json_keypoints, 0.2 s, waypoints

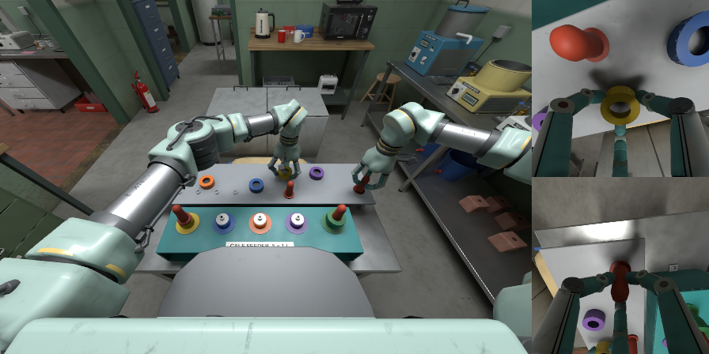R 487 -344 131, 0 0 -100, -81 59 1, 17, tips 0 -17 146, 15 8 146, -14 8 146. L 563 -75 101, 0 0 -100, -23 97 0, 49, tips 0 32 146, 28 -17 146, -28 -16 146. Base. Head 0 50. Camera 105 -3 619, 64 0 -77, 0 -100 0
{"right": {"points": [487.4, -344.6, 250.6, 501.9, -355.1, 130.5, 471.7, -333.2, 130.7], "thumb": [0.0, -17.2, 145.8], "index": [14.8, 8.0, 145.6], "middle": [-13.6, 8.2, 145.9]}, "left": {"points": [562.7, -75.3, 220.9, 554.7, -42.0, 100.8, 570.7, -108.8, 100.9], "thumb": [0.0, 32.2, 146.0], "index": [28.1, -16.5, 145.7], "middle": [-27.9, -16.2, 145.9]}, "base": [0.0, 0.0, 0.000], "head": [0.002, 0.873]}

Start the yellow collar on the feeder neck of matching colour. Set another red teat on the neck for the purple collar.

{"right": {"points": [482.8, -337.9, 296.8, 491.8, -343.7, 176.8, 474.5, -331.0, 176.9], "thumb": [0.0, -5.6, 140.8], "index": [0.9, 1.2, 138.6], "middle": [1.0, -0.8, 137.9]}, "left": {"points": [558.4, -67.8, 270.4, 551.1, -41.8, 150.4, 565.5, -93.7, 150.4], "thumb": [0.0, 20.2, 142.0], "index": [12.1, -7.6, 139.7], "middle": [-12.9, -7.2, 139.9]}, "base": [0.1, 0.2, 0.000]}
